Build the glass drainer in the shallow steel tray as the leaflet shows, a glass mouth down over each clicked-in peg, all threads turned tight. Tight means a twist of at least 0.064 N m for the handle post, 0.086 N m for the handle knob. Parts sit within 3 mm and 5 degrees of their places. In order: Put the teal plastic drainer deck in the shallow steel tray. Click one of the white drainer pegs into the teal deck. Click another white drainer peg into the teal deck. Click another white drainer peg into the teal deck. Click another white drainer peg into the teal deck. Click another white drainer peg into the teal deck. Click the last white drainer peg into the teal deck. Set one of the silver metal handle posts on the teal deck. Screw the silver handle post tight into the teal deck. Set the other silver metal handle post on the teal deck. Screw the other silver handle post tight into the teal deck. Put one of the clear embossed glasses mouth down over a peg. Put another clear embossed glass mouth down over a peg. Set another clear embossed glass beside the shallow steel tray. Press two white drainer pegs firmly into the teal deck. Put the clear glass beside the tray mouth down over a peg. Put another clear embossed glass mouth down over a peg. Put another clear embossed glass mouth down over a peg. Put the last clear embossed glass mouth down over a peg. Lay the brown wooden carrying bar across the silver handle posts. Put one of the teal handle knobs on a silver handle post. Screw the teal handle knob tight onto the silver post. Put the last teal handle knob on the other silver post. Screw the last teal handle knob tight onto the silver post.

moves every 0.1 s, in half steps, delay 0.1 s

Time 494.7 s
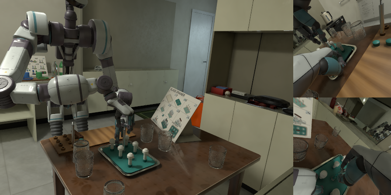C514 R483606504501600499589499455013t521535653i524582655m508555593e348559480 L473633535500600494487506599000t545405617i540365650m508450580e445603673

R499500496500448500500 Li499519505
R499502496500434500500
R499500496503430501500e493436462
R501500496503432501500
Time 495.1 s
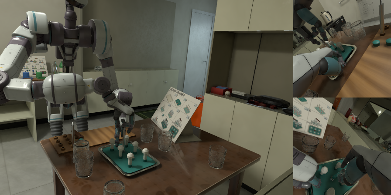C514 R482606504501600498600499494012t521535653i523581655m509555593e346548473 L473633535500600494487506599000t545405617i540365650m508450580e445603673

R502500495502446499500
R501500497504462499500
R499500498504480499500 Li498518505
hold
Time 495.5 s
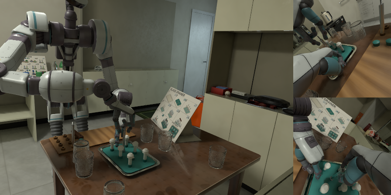C514 R482605503502600499596499529012t521535653i523581655m509555593e347542470 L473633535500600494487506599000t545405617i541365650m508450580e445603673

R500502500501498502500
hold
hold
R503502497
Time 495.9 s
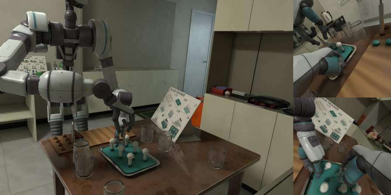C514 R482605503501600500595499530012t521535653i523581655m509555593e347542470 L473633535500600494487506599000t545405617i540364650m508450580e446603673

R504502494t500502500i500499500 Li499518504
Rt500505500i500496500
Ri500495500 Li499517504
Rt500505500i500495500 L498522507
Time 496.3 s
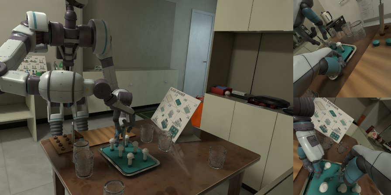C514 R482606503501600500595499530008t521538653i523579655m509555593e348542470 L473633535500600494487506599000t545405617i540365649m508450580e446603673

Rt500504500i500495500
Rt500504500i500495500
Rt500504500i501494500
Rt500501500i500498500 Li498518505
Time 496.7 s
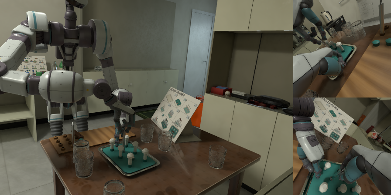C514 R483606503501600500595499530001t521543653i524574655m509555593e348542470 L473633535500600494487506599000t545405617i540364649m508450580e446603673

Rt501511496i502488496m500500498
Rt503523492i504478491m500499496
Rt504531487i506470486
Rm500500496 Li499518506
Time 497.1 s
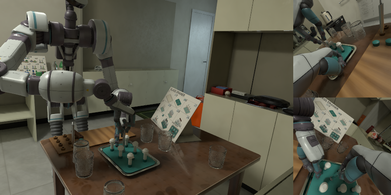C514 R483606503501600500595499530000t521545653i524571655m509554590e348542470 L473633535500600494487506599000t545405617i540364649m508450580e446603673

Ri506470486m500500496
Rt505530488m500500496
Rm500500496 Li499517505
hold
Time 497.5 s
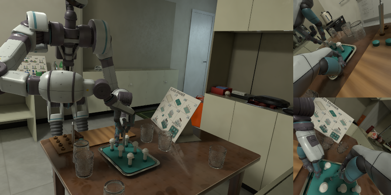C514 R483606503501600500595499530000t521545653i524571655m509554585e348542470 L473633535500600494487506599000t545405617i540364650m508450580e446603673

Rm500500496 Li499516504
R502498499
Rm500500496
hold
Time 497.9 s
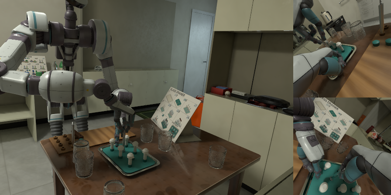C514 R483606503501600500595499530000t521545653i524571655m509554581e348542470 L473633535500600494487506599000t545405617i540364650m508450580e446603673

hold
R500498500500506500500m500501499
R500498500500512500500
R502498499500518500500
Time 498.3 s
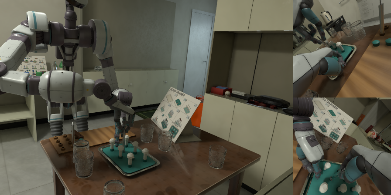C514 R483606503501600500596499526000t520545653i524571655m509555579e347543471 L473633535500600494487506599000t545405617i540364650m508450580e446603673

R502498499500524500500
R500498500500526500500e493510505
R502500499500500500500
Li499516504
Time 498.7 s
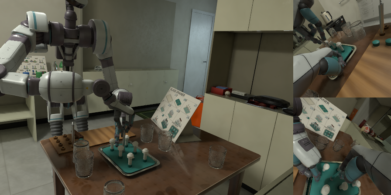C514 R483606503501600500599499516000t519545653i524571655m509555579e346544471 L473633535500600494487506599000t545405617i540364650m508450580e446603673

Rt508530488
Li499515504
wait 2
R502500499500504500500
R502500499500510500500
